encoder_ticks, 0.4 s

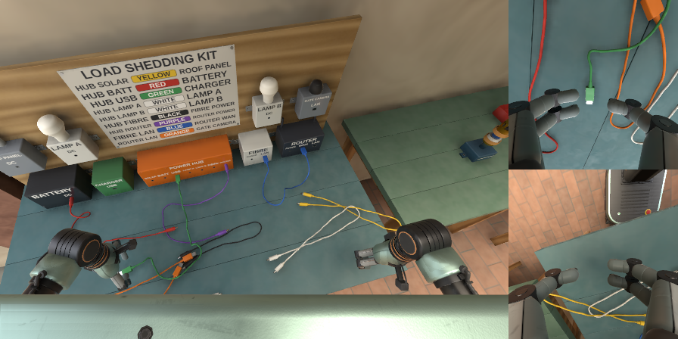R joints -30 31 118 27 -85 -76, 265 -338 78, 0 0 -100, 0 100 0, 37, tips 0 -27 130, 12 26 131, -12 26 131. L joints -31 36 111 31 -76 41, 255 376 45, 0 0 -100, -88 -48 0, 36, tips 0 27 129, 12 -26 131, -12 -26 131. Torso joints 910. Base. Head 0 58. Camera 119 0 817, 52 0 -85, 0 -100 0
1707,2400,3395,2352,1083,1183,37,0,-27,130,12,26,131,-12,26,131,1690,2453,3306,2398,1183,2515,36,0,27,129,12,-26,131,-12,-26,131,910,0,0,2048,2049,2713

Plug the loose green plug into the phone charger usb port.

1707,2401,3395,2352,1083,1183,36,0,-27,130,12,26,131,-12,27,131,1696,2445,3297,2393,1184,2509,36,0,27,130,12,-26,131,-12,-26,131,910,0,0,2048,2047,2712
